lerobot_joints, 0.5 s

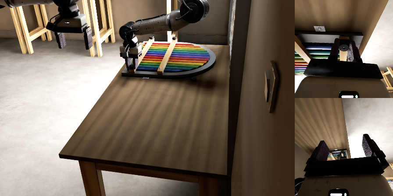R joints 65 7 -85 93 65 -92 84, 443 74 298, 0 0 -100, 0 -100 0, 94. L joints 19 42 -106 120 8 -75 -89, 82 161 57, 0 0 -100, -15 -99 0, 26. Torso joints 619. Base. Camera 1387 594 669, -83 -23 -50, -24 97 -6
{"right_j1.pos": 65.0, "right_j2.pos": 6.8, "right_j3.pos": -85.4, "right_j4.pos": 92.5, "right_j5.pos": 65.2, "right_j6.pos": -92.4, "right_j7.pos": 84.2, "right_grip.pos": 100, "left_j1.pos": 19.0, "left_j2.pos": 42.2, "left_j3.pos": -105.7, "left_j4.pos": 120.1, "left_j5.pos": 8.3, "left_j6.pos": -75.5, "left_j7.pos": -88.9, "left_grip.pos": 28, "t1.pos": 618.8, "forward.pos": 0.0, "left.pos": 0.0, "turn_left.pos": 0.0}

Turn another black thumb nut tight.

{"right_j1.pos": 64.9, "right_j2.pos": 6.8, "right_j3.pos": -85.4, "right_j4.pos": 92.5, "right_j5.pos": 65.2, "right_j6.pos": -92.4, "right_j7.pos": 84.2, "right_grip.pos": 100, "left_j1.pos": 35.0, "left_j2.pos": 36.2, "left_j3.pos": -126.1, "left_j4.pos": 120.1, "left_j5.pos": 10.6, "left_j6.pos": -72.7, "left_j7.pos": -131.4, "left_grip.pos": 18, "t1.pos": 619.1, "forward.pos": 0.0, "left.pos": 0.0, "turn_left.pos": 0.0}
